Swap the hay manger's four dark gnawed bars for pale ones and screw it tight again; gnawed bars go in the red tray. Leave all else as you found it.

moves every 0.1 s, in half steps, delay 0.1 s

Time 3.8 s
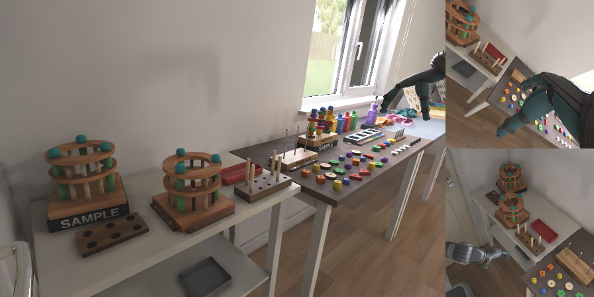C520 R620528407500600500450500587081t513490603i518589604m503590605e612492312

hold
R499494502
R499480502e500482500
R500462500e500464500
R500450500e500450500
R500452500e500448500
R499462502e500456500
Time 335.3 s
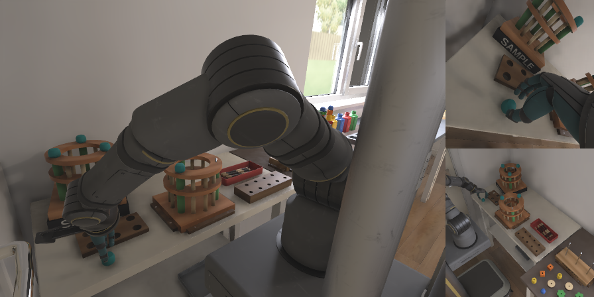C520 R441603362500600500473500596029t513518605i520560605m506560605e509508315

Rt500504500i500495500m500495500
Rt500505500i500495500
Rt500500499i500499500m500495500
Rt500503499i500498499m499500500
Rt501507498i499497499m500499499
hold
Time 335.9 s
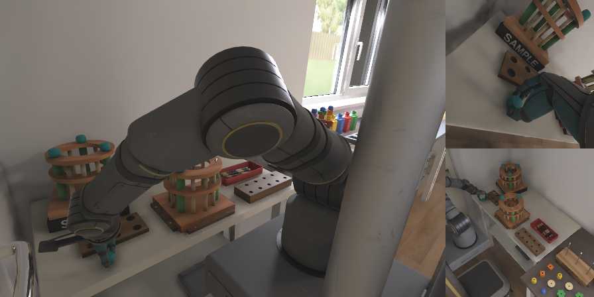C520 R441606362500600500473500596023t512520604i520556606m505555605e508510314

hold
R501466503t501505499
R499430502
R499388502
R499362502500492500500e559432521
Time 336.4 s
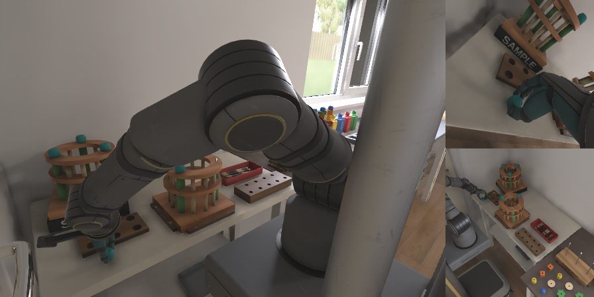C520 R441601362500600500473500596022t513522604i520556605m506556605e509508315

R501348503500458500500
R505344504500420500500
R516348517500392500500
R529360532501382498500
R553394556501380498500
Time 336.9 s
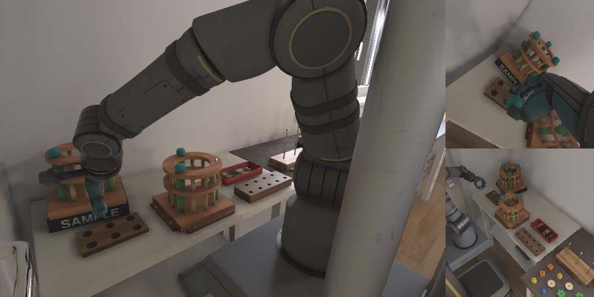C520 R442567363500600500433500575022t513522604i520556605m506556605e533483336

R574424577500380500500e644484733
R591458597500380500500e641530725
R600476605499380502500e633572705
R606492608500376500500e615612695
R607500611498372499500
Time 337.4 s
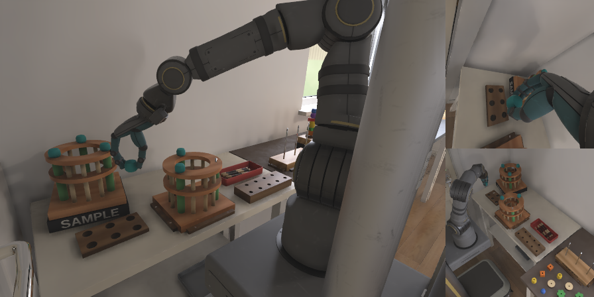C520 R456554378501600501400501505022t513522604i520556605m506556605e557485374

R610502612498370499500
R611504615498370499500
R613502616498370499500t499505499i500496499m500498499
R612502613499370497500
R609508612499372497500e447534532
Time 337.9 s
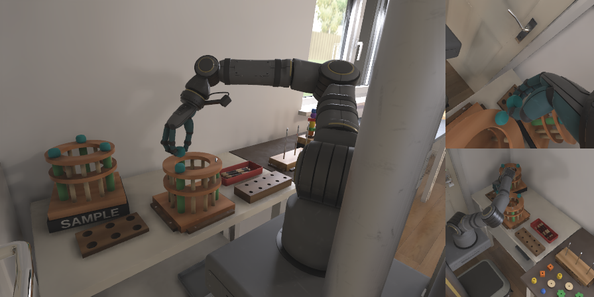C520 R479555402499600501437500423022t513522604i520556605m506556605e569513404

R605518605500374496500e440500514
R584530584499400497500e451480501
R555542553501436498500e469480496
R527538526501470498500t502505499e485486495
R511522510
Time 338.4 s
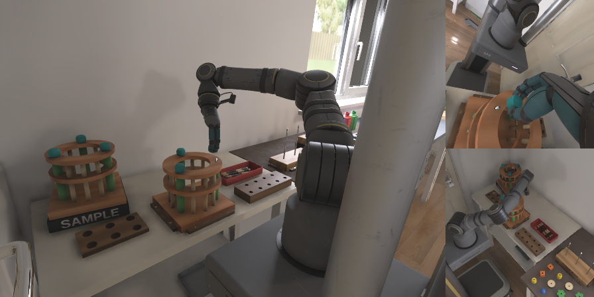C520 R499561422499600500514500401022t511522604i520556605m506556605e560516407

hold
R501500503
hold
hold
R500500500
R500504500
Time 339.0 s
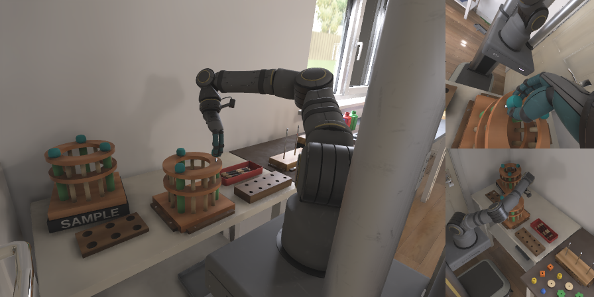C520 R500563423500600500516500401022t513522604i520556605m506556604e559516407

R499508502
R499512502
R499510502
R500510500
R500510500
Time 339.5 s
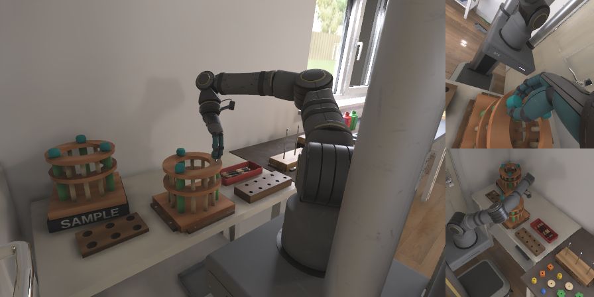C520 R500565423500600500516500401022t513522604i520556605m506556604e559516408

R500510500
R500510500
hold
R502504501
hold
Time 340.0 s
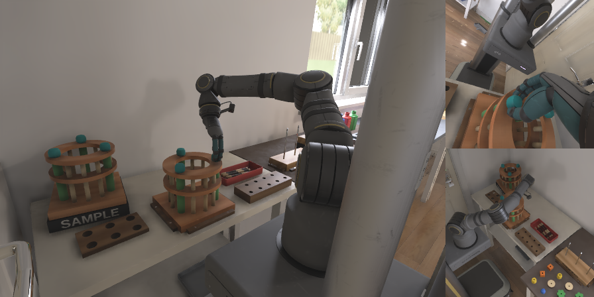C520 R500567423500600500516500401022t513522604i520556605m506556604e560517408

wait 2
R500500500500506500500t501506499i499496499
R500500500500542500500t501511498i499494498m500496499
R500500500500586500500t502513497i499493498m499495499
R500500500500622500500t502513497i499493498
R500500500499636502500t503513497e593454440
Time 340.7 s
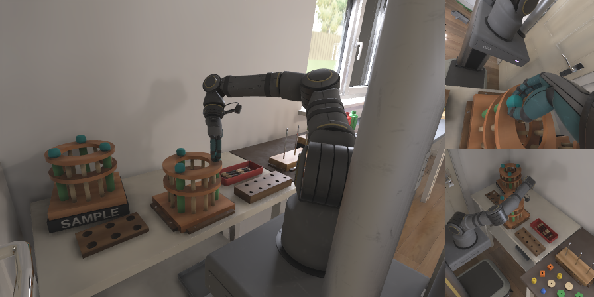C520 R500567423500600501487501401020t512522604i520555605m505555604e563516407

R500500500499642502500
R500500500499642502500
R500500500499642502500
R500500500499642502500
R499498502499642502500
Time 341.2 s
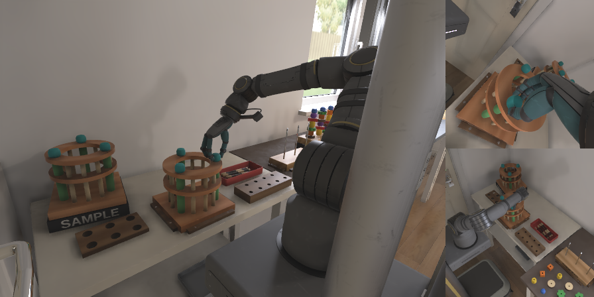C520 R500567423500600501405501470020t512522604i520555605m505555605e582500385

R497498501499640502500
R499498502499632502500
R499500502500622500500
R501502503500610500500e402446394
R500504500500600500500
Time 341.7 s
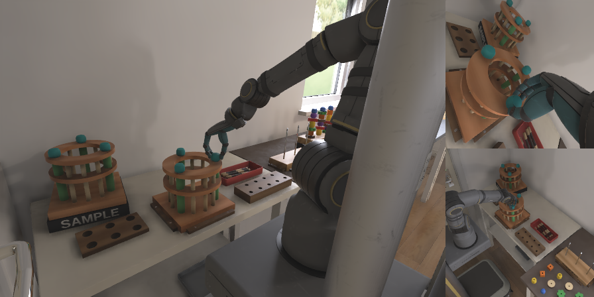C520 R500567423501600500420501560020t512523604i520555605m505555605e567482357

R498502499499592502500e429482440
R498504499499588502500
R498502499499594502500
R499502502502602501500
R499502502502612501500i498491498m501495498
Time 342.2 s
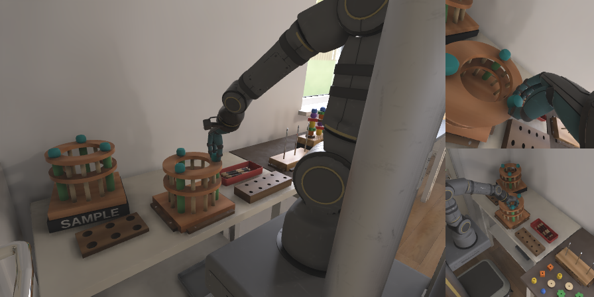C520 R500568423501600499476501597020t511524604i521556605m505556605e554480349

R498500504502624501500
R498500504502634501500
R498500504503642499500
R499500502501644498500
R499500502501644498500
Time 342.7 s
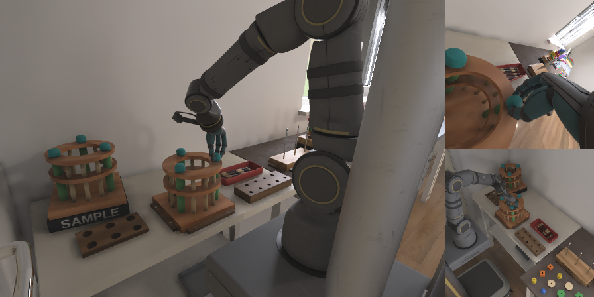C520 R500568423500600500566500575020t511522604i520555605m506555604e538482359

R500500500500642500500
R500500500500642500500t505513497i499493498
R500500500498642499500
R499500502498642499500
R499500502498622499500
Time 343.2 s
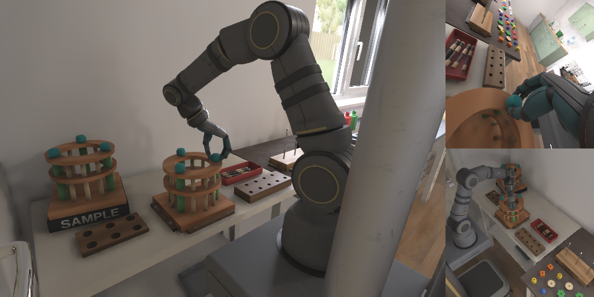C520 R500568423499600500600501492020t512522604i520555605m506554604e526488371

R501500503498578499500
hold
hold
hold
hold
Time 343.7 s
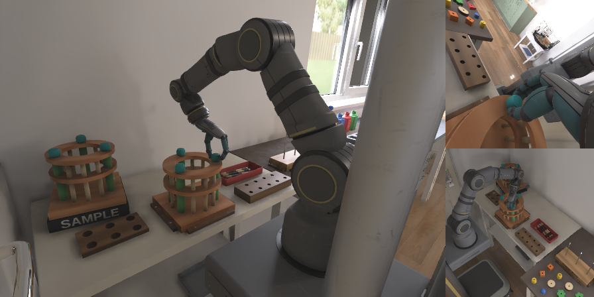C520 R500568423500600500586500450020t512522604i520555605m506554604e523493378

hold
Rt504514496m500497499
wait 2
Rt503509498i499495499m500498500
Rt501502500i500499500m500499500
Rt500499500i500501500m500501500
R501500503499496502500t500499500i500502500m500502500
R501498503501482503500t500499500i500502500m500502500
R501496503501440503500t500498500i500503500m500503500
R500494500500398504500t501497500i500503500m500503500
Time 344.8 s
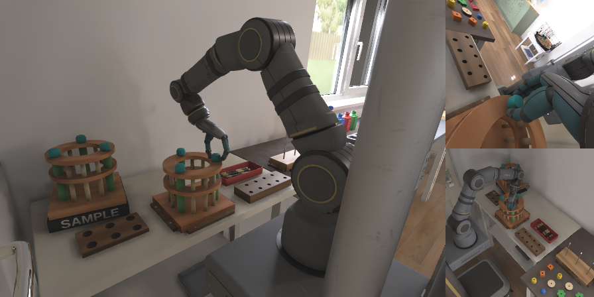C520 R500568423499600500591501459025t512519605i520557605m506557605e523492376

R500494500500368504500
R500496500500356504500i500502500
R499496502500354504500t501500500
R499496502497354505500t500501500
R499496502496354505500m500501501
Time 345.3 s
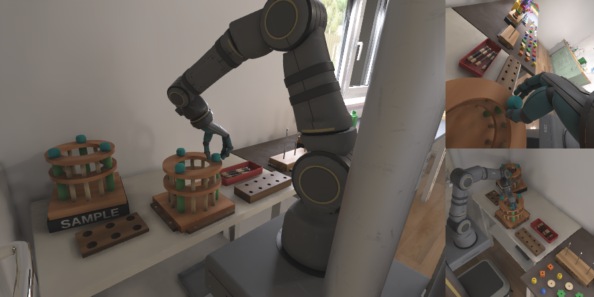C520 R500568423496600498588504547030t513517605i520560605m506559605e531485366

R499498502496356503500
R499498502495356502500
R497498501495360502500
R499498502497374501500
R499498502497388501500
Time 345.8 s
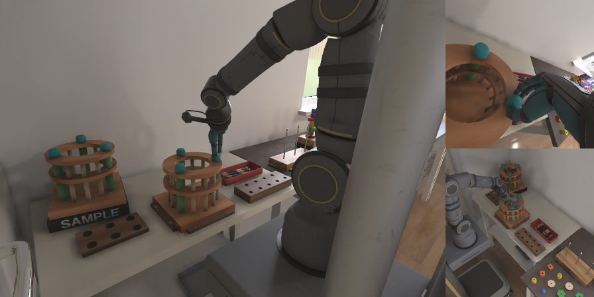C520 R500567423501600491494509599030t513518605i520560605m506561606e550480351

R498498504498398499500
R498498504498402499500
R498500504498404499500
R499500502499404497500
R497500501499398497500
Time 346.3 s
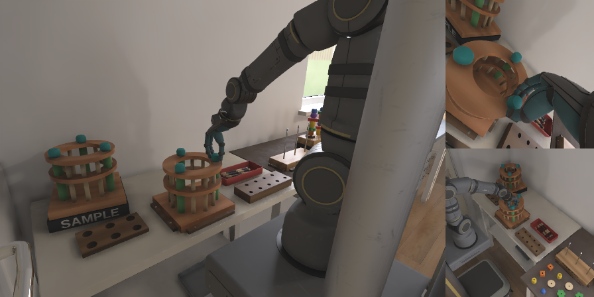C520 R500567423508599491435511575030t513518605i520560605m506561606e554480352

R498500499499390497500
R496498500499378497500
R496498500499366497500
R498498499500358496500
R499500497500354496500e407530555
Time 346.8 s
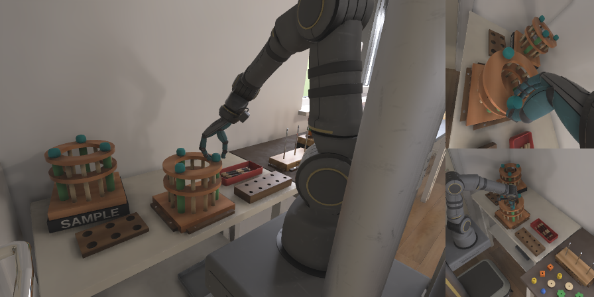C520 R500567423515599500401515500030t513518605i520560605m506561606e544481359

R502500496502354496500
R502500496502354496500
R504500497502354496500
R505500498504354497500
R504500500504372497500e467518513
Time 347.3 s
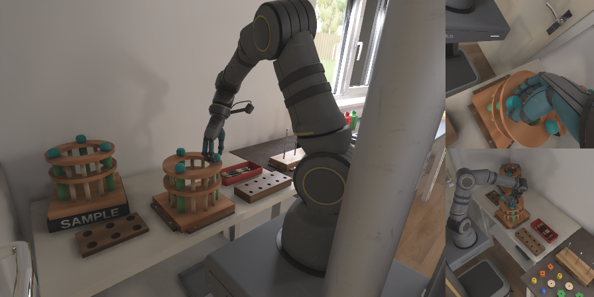C520 R500567423507598517462519409030t513518605i520560605m506561606e527488371

R503500499503398499500
R502500501503422499500
R502500501502434501500
R504500502502442501500e520496509
R502500501502458501500e527494513
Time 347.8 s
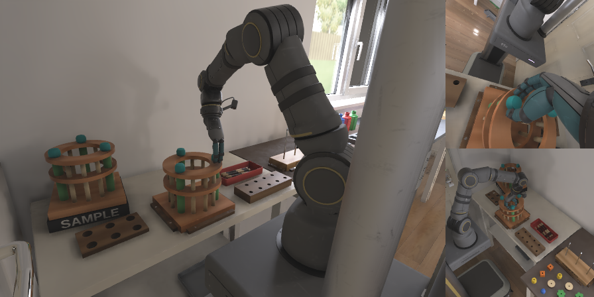C520 R500567422496598520519520404030t513518605i520560605m506561606e524489371

hold
R502498501500492500500
hold
hold
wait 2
R500500500
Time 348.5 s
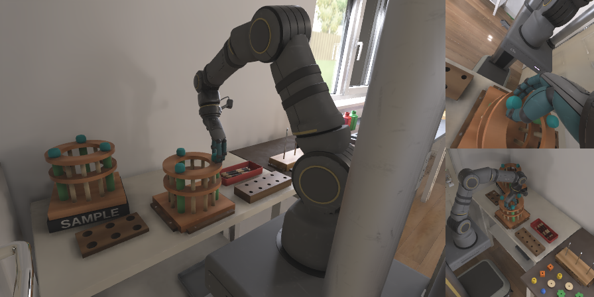C520 R500567422493598519532521408030t513518605i520560605m506561606e527488373

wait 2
Rt500505500i500494500m500494500
R502500501
R502500501500502500500t500505500m500494500
R502500501500506500500t500499500i500494500m500494500
R500500500500528500500t501505499i499497499m500497499
R497502501500574500500t501511497i499496498m500496497
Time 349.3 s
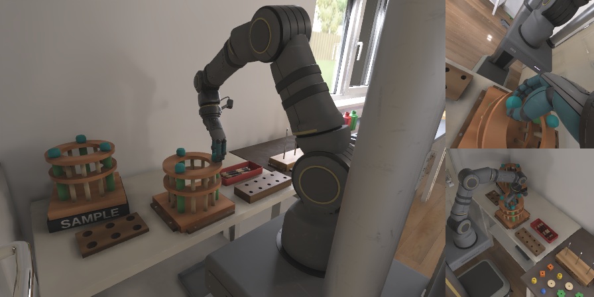C520 R500567422493598520530521407023t512519605i521555606m506555606e528488373

R496502503500614500500t502517496i499495498m499494497
R496500503500640500500
R496500503500648500500i499494499
R496500503500650500500
R498500504500650500500
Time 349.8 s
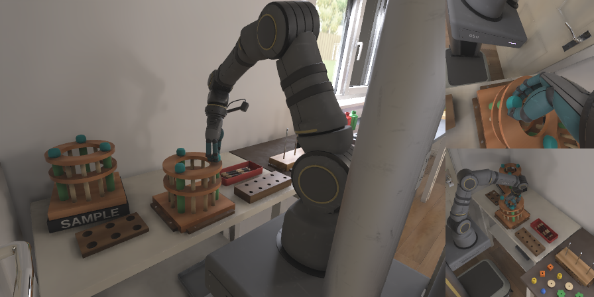C520 R500567423509598520459521411021t511521604i520555605m505555605e531486371

R498500504499650502500
R499500506499650502500
R502500505500650500500
R502500505500646500500
R502500505502638501500t504513496i499492497m500493497
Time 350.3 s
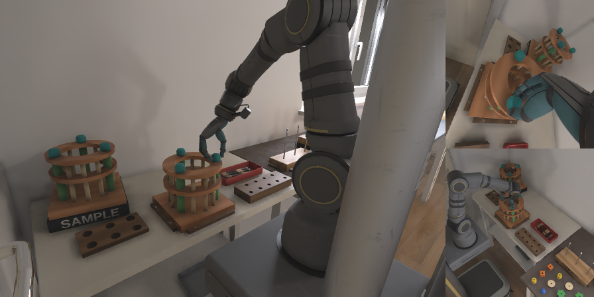C520 R500567423522598500402522497020t511522604i520555606m505555606e542481362

R503500504502630501500
R503500504502624501500
R503500504502622501500
R504500502502622501500
R504500502503626499500
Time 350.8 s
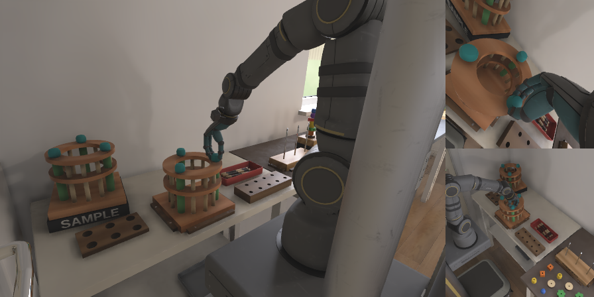C520 R500567423513598482442522578020t512523604i521555605m505555605e550480354

R504500502503630499500
R504500502503638499500
R506500501503644499500
R504500500501648498500
R505500498501650498500
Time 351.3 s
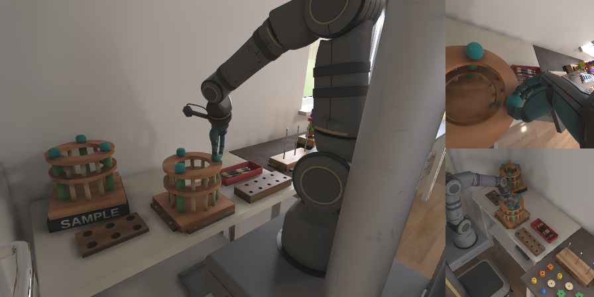C520 R500568423492598480532522592020t512522604i521555605m505555605e545480356

R504500497501650498500
R504500497501650498500
R502500496500650500500e439524540
R502500496500650500500
R500500496500648500500
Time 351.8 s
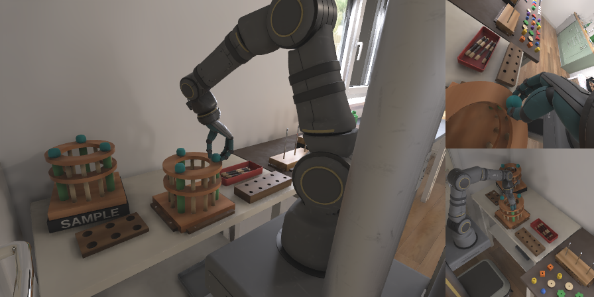C520 R500568423478598500598522502020t513522604i521555605m505554605e530485366

R499500497498634499500
R501498498498590499500
R502498501498546499500
hold
hold
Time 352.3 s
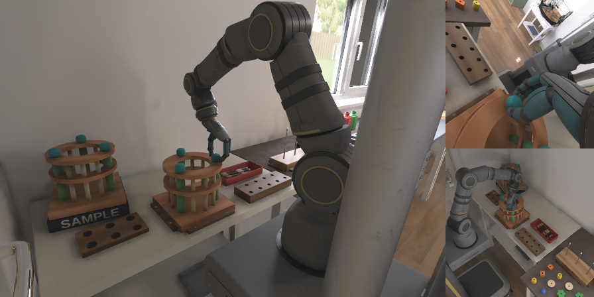C520 R500568422484598513575521437020t513521604i521554605m505554605e526488370

hold
Rt502509498i499495499m500496499
R502500501500498500500t501502500i500499500m500499500
Rt500499500i500501500m500501500
R502500501500496500500t500499500i500502500m500502500
R501500503500480500500t500499500i500502500m500503500
R503500504502438501500t500498500i500503500m500503500
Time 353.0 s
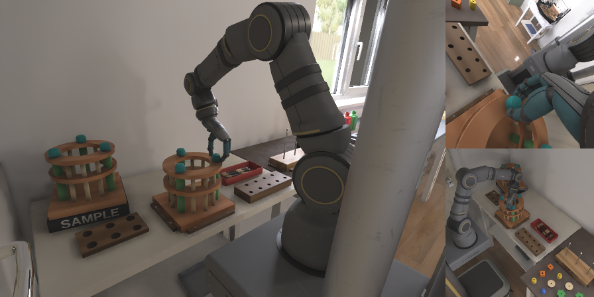C520 R500568422484598513575521437024t512519604i521556605m505555605e526488370

R502500505500394500500
R502498505500364500500
R499498506500352500500t501500500i500502500m500502500
R499498506500350500500m500502500
R497498505500350500500i499502500
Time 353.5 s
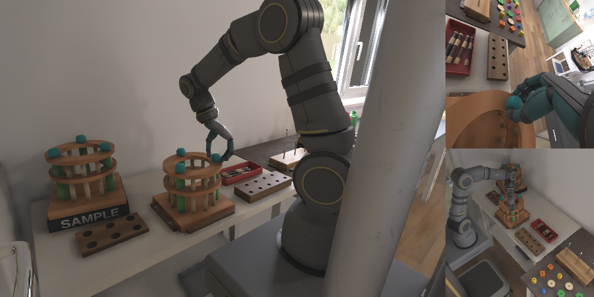C520 R501568423479598500598521501028t512518604i521559605m505558605e531485365

R496498505500350500500
R496498505500350500500
R496500503500350500500
R497500501501352498500
R496500500503358499500
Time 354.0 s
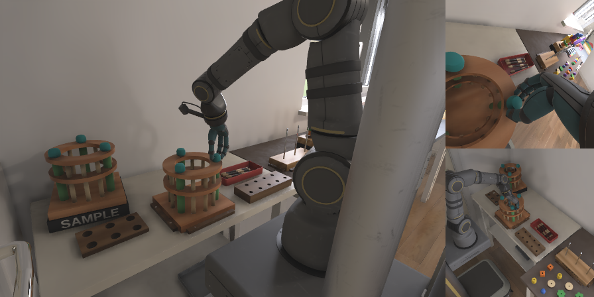C520 R500568423493598479533522592030t513518604i520561605m505560605e546480355

R496498500502364501500
R497498501502372501500
R497498501500376500500
R497500501500378500500
R497500501500376500500
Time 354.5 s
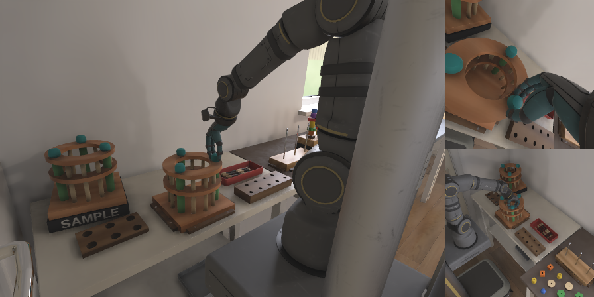C520 R500568423513598482443522579030t513518604i520561605m505560605e549480355

R498498499502372501500
R497500496501364503500
R497500496499356502500
R499500497499352502500
R499498497499350502500
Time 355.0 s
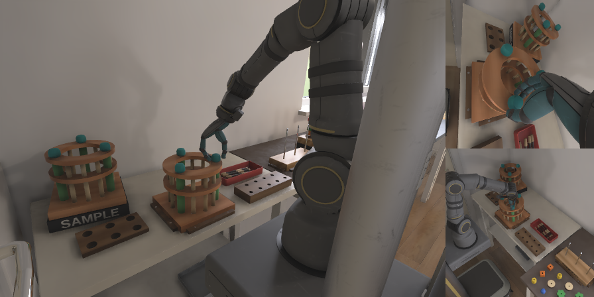C520 R500568423522598500402522498030t513518604i520561605m505560605e540482363

R502500496499350502500
R504500497500348500500
R505500498500350500500e454526536
R507500499500350500500
R506500501498350499500
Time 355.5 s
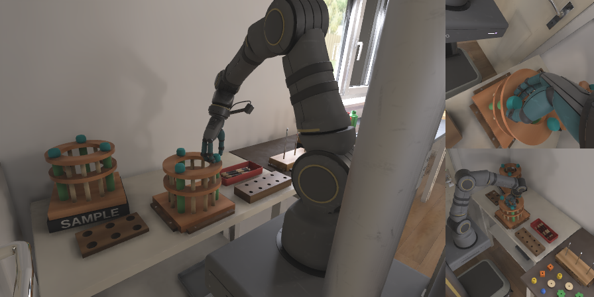C520 R500567422509598520458522412030t513518604i520561605m505560605e531487372

R506500501498358499500
R504500502498398499500
hold
R500500500500482500500
hold
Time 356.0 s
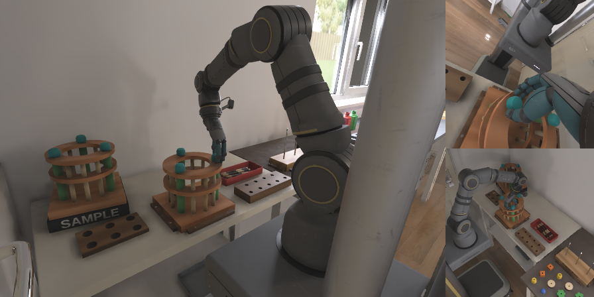C520 R500568422493598520532521408030t513518604i520561605m505560605e528488373

hold
hold
Rt500505500i500496500m500495500
R501498503500502500500
R501498503500504500500t500505500i500496500m500495500
R501500503500506500500t500499500i500496500m500495500
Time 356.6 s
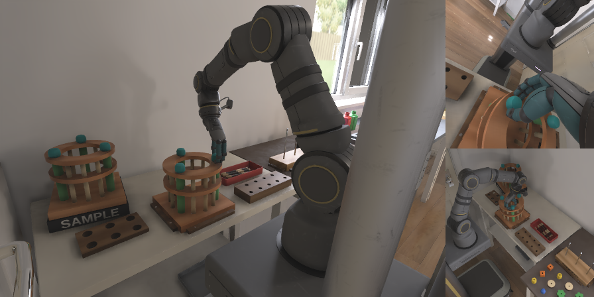C520 R500567422493598520532521408025t513520605i520558605m505557605e528488373

R500500500500532500500i500496500m501500500
R498500499500578500500t500502499i499500500m500499499
R497500501500618500500t501509498i500499499m500497498
R495500502500640500500t501514497i499498499m500494498
R496500503499648502500t503515497i500495499m500494498
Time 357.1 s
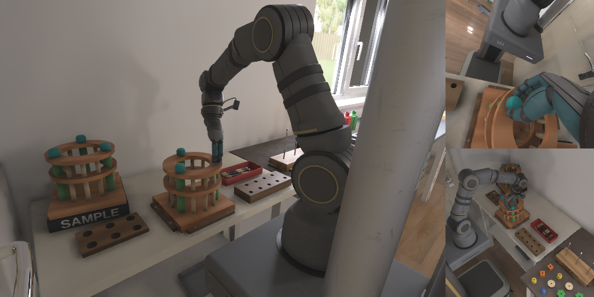C520 R500568422503598521487521403023t512520604i520556605m505556605e530487372

R496500505501650503500t502512497
R496500505499650502500t502513497m500493498
R497500505500650500500i499495499
R499500506500650500500
R499500506500650500500
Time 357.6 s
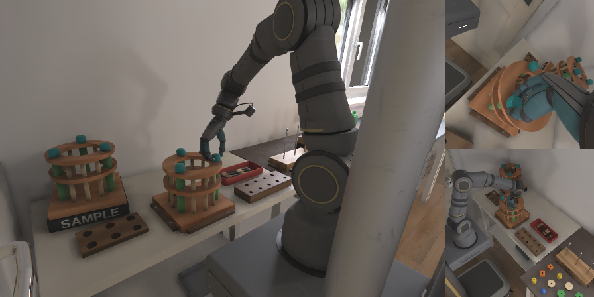C520 R500568423519598510412521457021t512522604i520555605m506556605e537483366

R501500507499646502500
R502500505501638503500
R502500505502630501500
R504500506502624501500
R504500506500622500500
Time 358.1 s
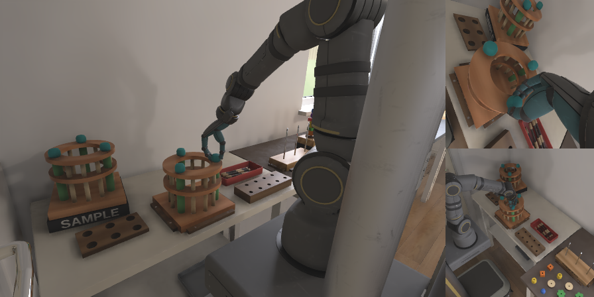C520 R500568423517598486425521562021t512523604i520555605m506556605e549480355

R505500504500622500500
R505500504500626500500
R505500503502632501500
R505500503503640499500
R506500501501646498500
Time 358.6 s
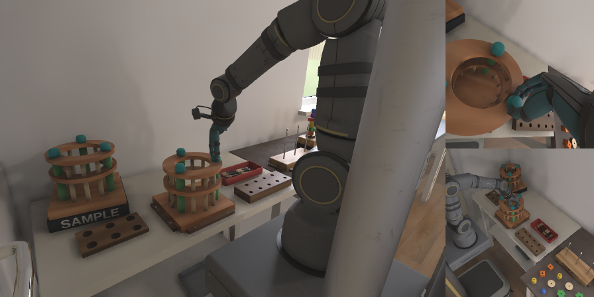C520 R500568423501598478493522597021t513523604i520556605m506556605e548480354

R506500501501650498500
R507500499501650498500
R505500498501650498500e435518538
R506500496500650500500
R504500495500650500500
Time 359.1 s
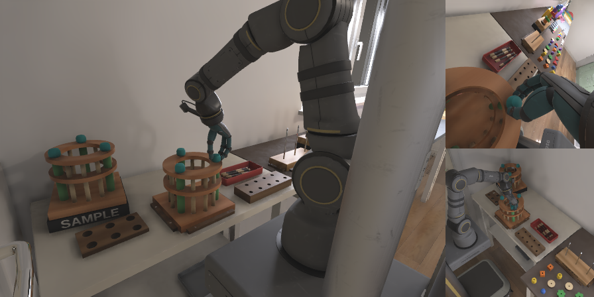C520 R500568423481598491588521542021t513522604i520555605m506556605e534483363

R503500495500650500500
R502500496500650500500
R500500496500632500500
R499500497500586500500
R501500498498542499500
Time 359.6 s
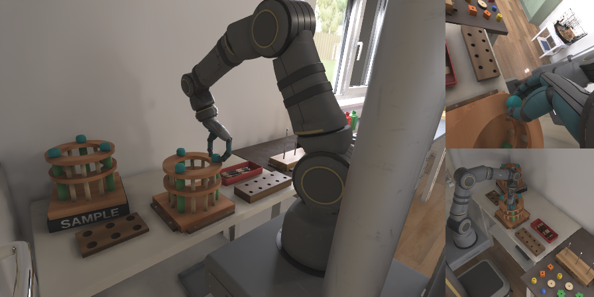C520 R500568423483598512581521445021t513522604i520555605m506555605e527488370

Rt502512497
Rt502510498i499497499m499495498
Rt502512497i499496498
Rt501511498i499497499
Rt500505499i500499499m500498499
